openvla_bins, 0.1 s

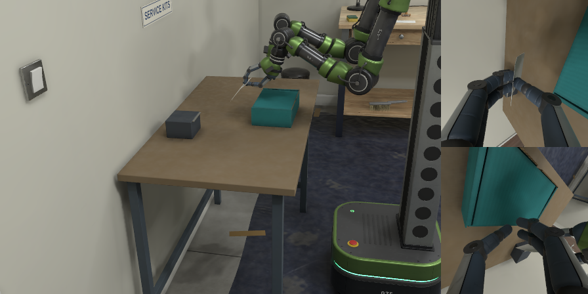R 221 -310 2141, -13 97 -19, 24 -16 -96, 7, tips 0 -12 146, 12 11 146, -12 12 146. L 113 -268 2012, -77 46 45, 59 78 21, 0, tips 0 5 144, 12 -7 146, -12 -8 146. Base. Camera 1596, -4 -90 -43

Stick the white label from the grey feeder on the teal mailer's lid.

128 128 128 128 128 128 15 128 128 128 128 128 128 128 128 128 143 124 135 128 129 128 0 128 128 128 128 128 128 128 128 128 128 128 128
